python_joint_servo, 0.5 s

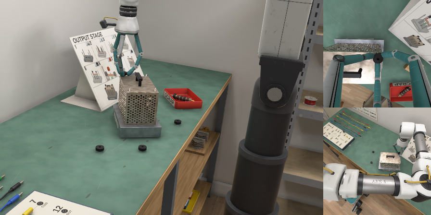R joints 69 59 -81 88 -101 80 -63, 526 -314 175, 1 0 -100, 5 -100 0, 19, tips 0 -15 198, 16 8 199, -12 8 198. Torso joints 540. Base. Camera 8 906 560, 27 -89 -36, -94 -32 9
arm.servo_j([1.202, 1.022, -1.413, 1.540, -1.762, 1.400, -1.100])
arm.gripper.move(0.019)
arm.move_thumb(0.000, -0.015, 0.198)
arm.move_index(0.016, 0.008, 0.199)
arm.move_middle(-0.012, 0.008, 0.198)
torso.move(0.540)
base.move(0.000, 0.000, 0.000)

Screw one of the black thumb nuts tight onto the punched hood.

arm.servo_j([1.170, 1.015, -1.371, 1.542, -1.781, 1.425, 0.117])
arm.gripper.move(0.004)
arm.move_thumb(0.001, -0.003, 0.194)
arm.move_index(-0.007, 0.001, 0.191)
arm.move_middle(0.005, 0.000, 0.191)
